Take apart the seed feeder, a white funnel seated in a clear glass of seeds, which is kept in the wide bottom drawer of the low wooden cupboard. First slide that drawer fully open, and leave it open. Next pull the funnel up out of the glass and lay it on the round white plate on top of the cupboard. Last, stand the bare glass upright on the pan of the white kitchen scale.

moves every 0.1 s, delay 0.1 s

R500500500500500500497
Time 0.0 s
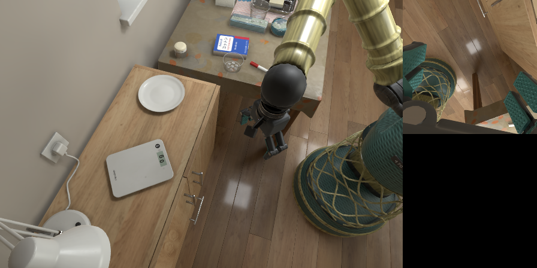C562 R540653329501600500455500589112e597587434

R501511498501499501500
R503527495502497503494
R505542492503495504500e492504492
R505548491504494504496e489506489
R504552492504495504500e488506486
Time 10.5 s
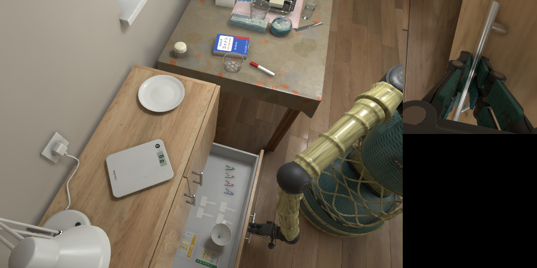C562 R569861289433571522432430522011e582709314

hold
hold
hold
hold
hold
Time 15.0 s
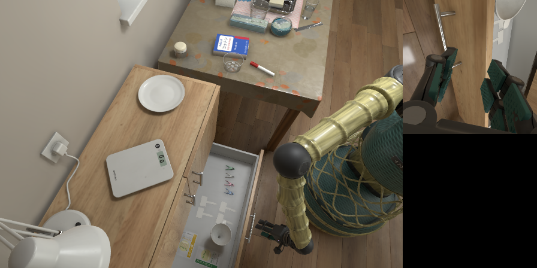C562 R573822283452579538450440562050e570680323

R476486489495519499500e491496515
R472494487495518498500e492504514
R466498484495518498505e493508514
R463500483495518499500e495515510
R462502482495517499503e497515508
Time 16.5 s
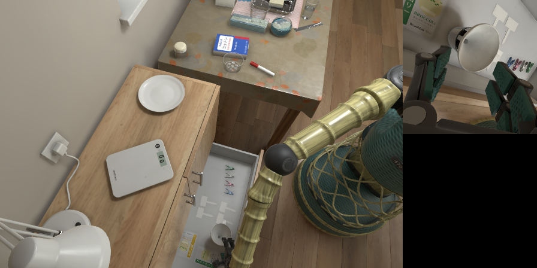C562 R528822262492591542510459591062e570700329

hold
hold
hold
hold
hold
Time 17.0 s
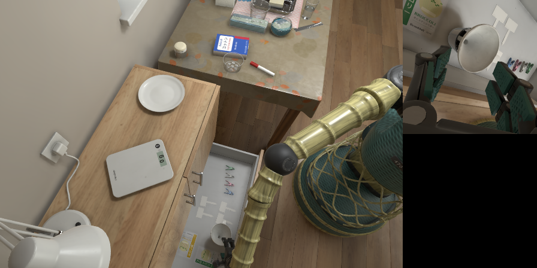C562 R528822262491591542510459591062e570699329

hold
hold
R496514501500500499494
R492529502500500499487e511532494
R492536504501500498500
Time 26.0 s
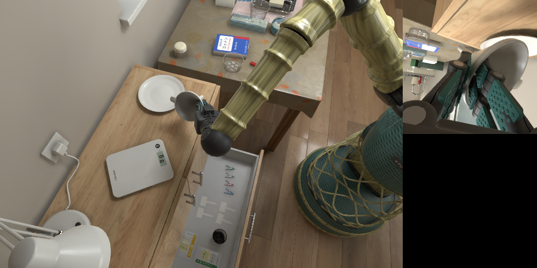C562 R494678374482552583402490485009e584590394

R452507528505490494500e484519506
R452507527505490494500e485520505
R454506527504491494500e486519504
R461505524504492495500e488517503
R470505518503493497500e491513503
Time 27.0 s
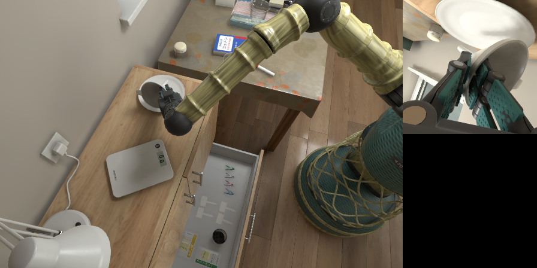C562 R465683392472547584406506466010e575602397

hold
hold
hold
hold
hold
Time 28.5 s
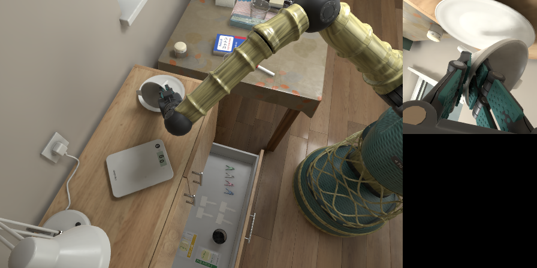C562 R465683392472548584406506466010e575602397

hold
hold
hold
hold
hold
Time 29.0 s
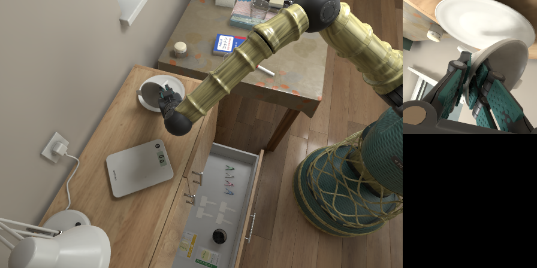C562 R465683392472548584406506466010e575602397

hold
R497507510
R493515520501499501500
R493518521502499501500
R496516514e495508506
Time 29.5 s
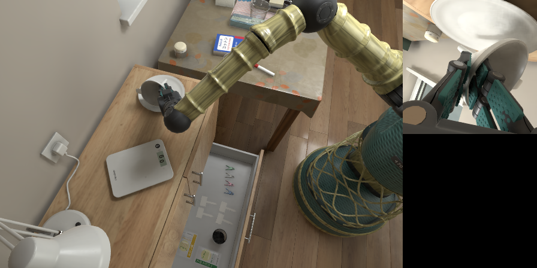C562 R463688398472546584406506465010e573604399

R498514508e495508505
R499513505e496507502
R500508502e498504501
hold
hold
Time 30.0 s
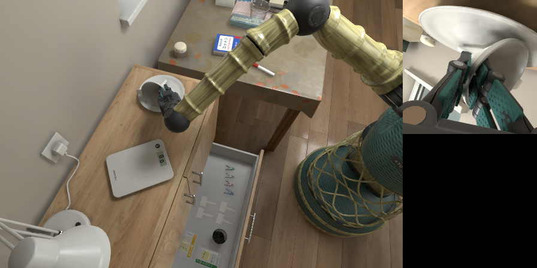C562 R462693401471546584406506465010e572607400

hold
hold
hold
hold
hold
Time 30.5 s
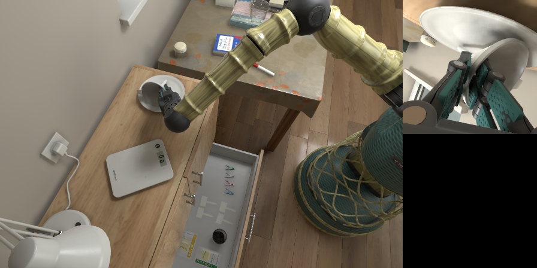C562 R462693401471546584406506465010e572607400

hold
hold
hold
hold
hold
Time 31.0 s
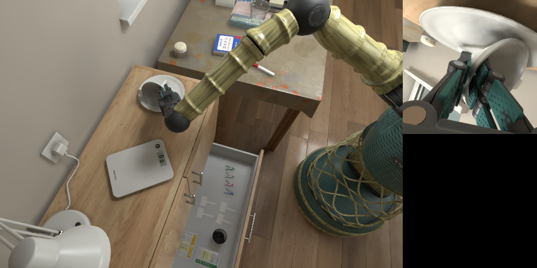C562 R462693401471546584406506465010e572607400

hold
hold
hold
hold
hold
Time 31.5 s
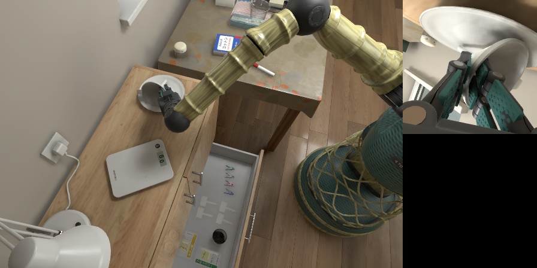C562 R462693401471546584406506465010e572607400

hold
hold
hold
hold
hold
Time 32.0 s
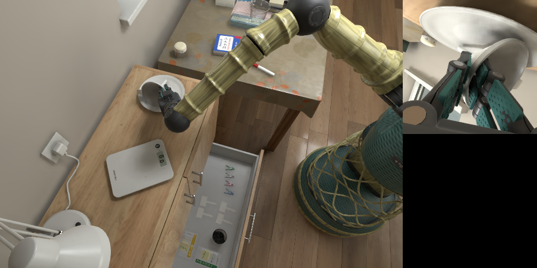C562 R462693401471546584406506465010e572607400

hold
hold
hold
hold
hold
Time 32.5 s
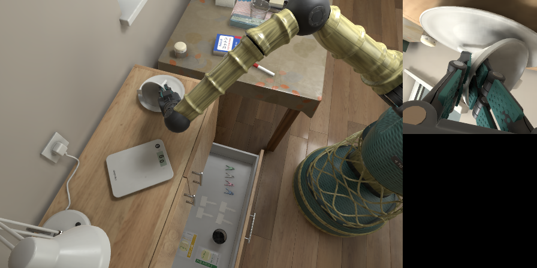C562 R462693401471546584406506465010e572607400

hold
hold
hold
hold
hold
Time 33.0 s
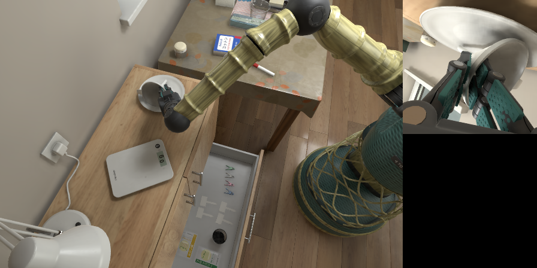C562 R462693401471546584406506465010e572607400

hold
hold
hold
hold
hold
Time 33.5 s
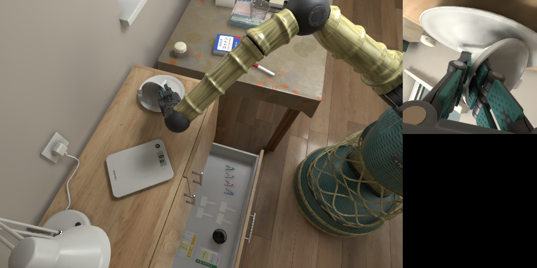C562 R462693401471546584406506465010e572607400

hold
hold
hold
hold
hold
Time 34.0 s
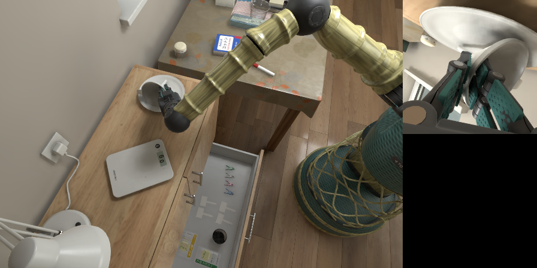C562 R462693401471546584406506465010e572607400

hold
hold
hold
hold
hold
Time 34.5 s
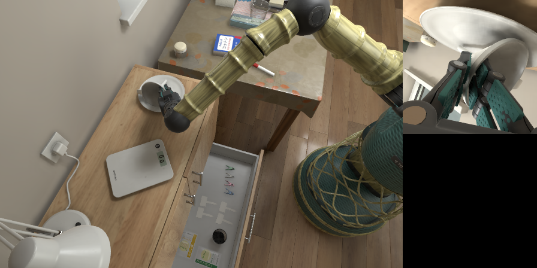C562 R462693401471546584406506465010e572607400

hold
hold
hold
hold
hold
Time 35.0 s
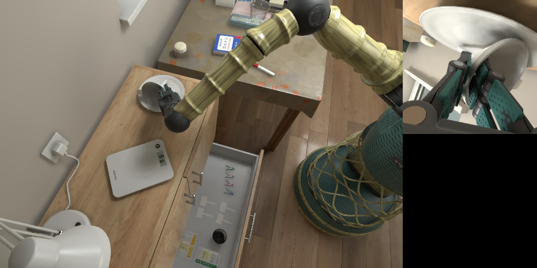C562 R462693401471546584406506465010e572607400

hold
hold
hold
hold
hold
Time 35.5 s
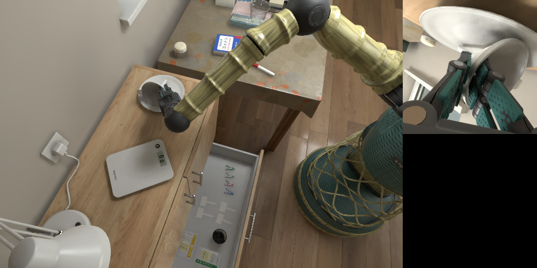C562 R462693401471546584406506465010e572607400

hold
hold
hold
hold
hold
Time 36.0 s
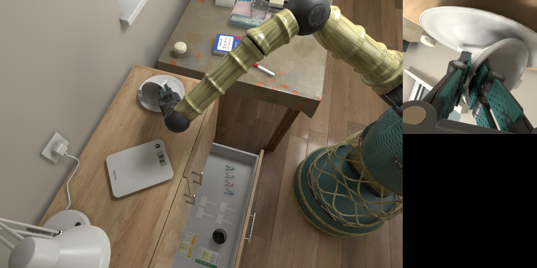C562 R462693401471546584406506465010e572607400

hold
hold
hold
hold
hold
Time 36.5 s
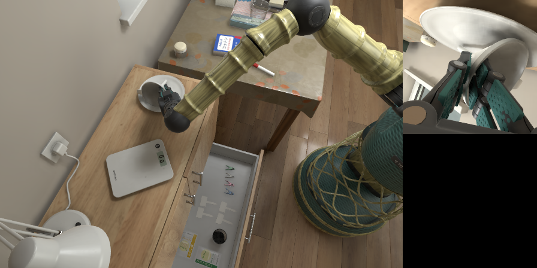C562 R462693401471546584406506465010e572607400

hold
hold
hold
hold
hold
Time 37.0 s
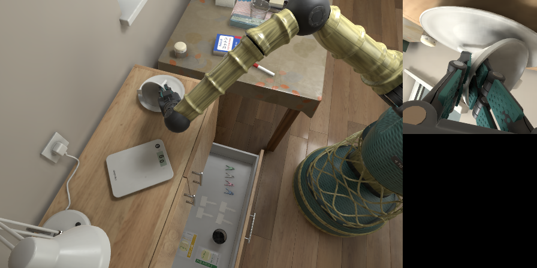C562 R462693401471546584406506465010e572607400

hold
hold
hold
hold
hold
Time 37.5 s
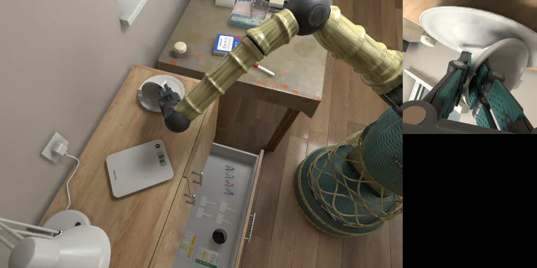C562 R462693401471546584406506465010e572607400

hold
hold
hold
hold
hold
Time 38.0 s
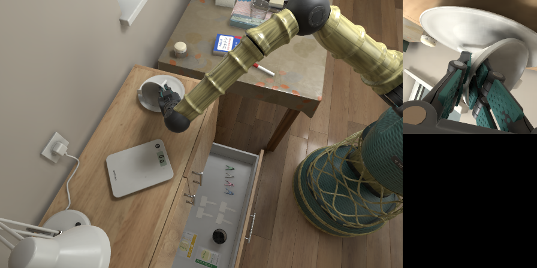C562 R462693401471546584406506465010e572607400

hold
hold
hold
hold
hold
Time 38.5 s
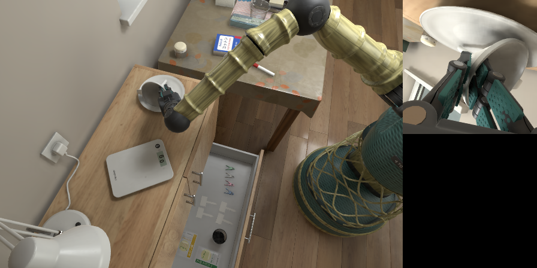C562 R462693401471546584406506465010e572607400

hold
hold
hold
hold
hold
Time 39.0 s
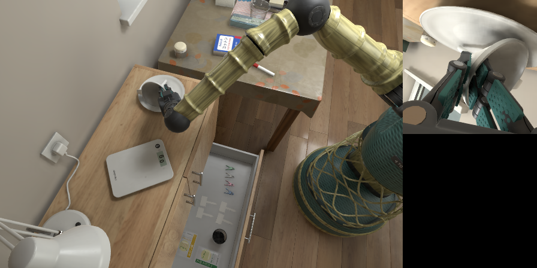C562 R462693401471546584406506465010e572607400

hold
hold
hold
hold
hold
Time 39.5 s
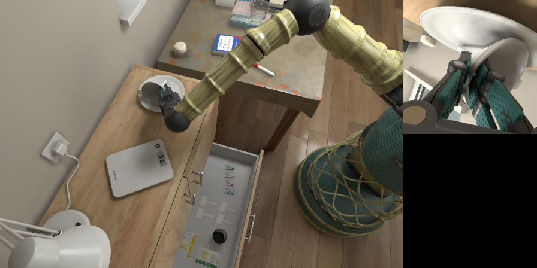C562 R462693401471546584406506465010e572607400

hold
hold
hold
hold
hold
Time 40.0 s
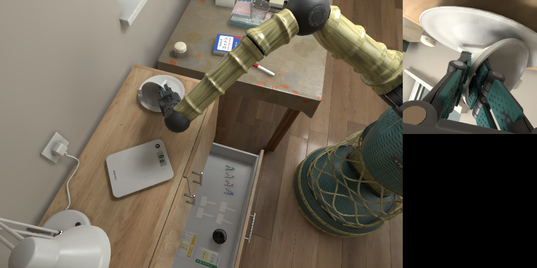C562 R462693401471546584406506465010e572607400

hold
hold
hold
hold
hold
